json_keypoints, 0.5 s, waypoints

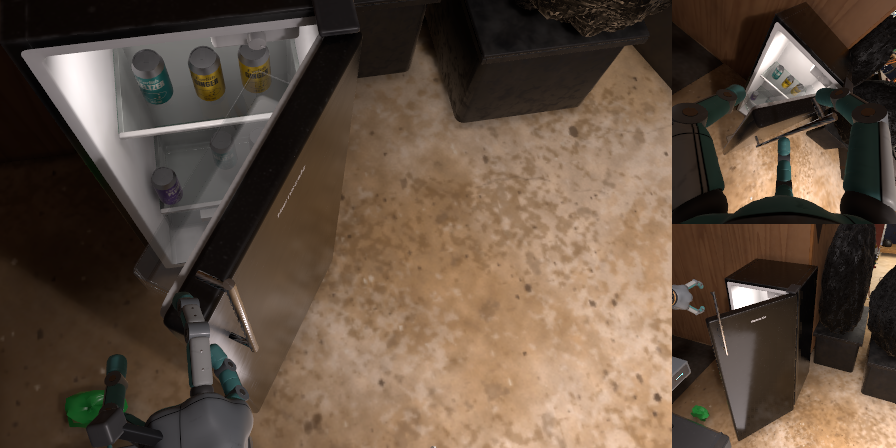R 284 249 1234, -18 88 -45, 97 23 6, 85, tips 0 -56 147, 42 24 147, -42 24 147. Camera 385 116 1837, 11 35 -93, 98 -18 5
{"arm": {"points": [305.3, 144.2, 1287.6, 232.4, 237.1, 1230.8, 334.6, 261.6, 1237.3], "thumb": [0.0, -55.7, 146.8], "index": [41.7, 24.0, 146.9], "middle": [-41.7, 24.0, 146.9]}}

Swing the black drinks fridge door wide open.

{"arm": {"points": [345.4, 156.0, 1226.3, 310.8, 265.9, 1175.7, 386.2, 263.7, 1175.6], "thumb": [0.0, -36.4, 146.8], "index": [29.2, 17.0, 147.0], "middle": [-29.2, 17.0, 147.0]}}
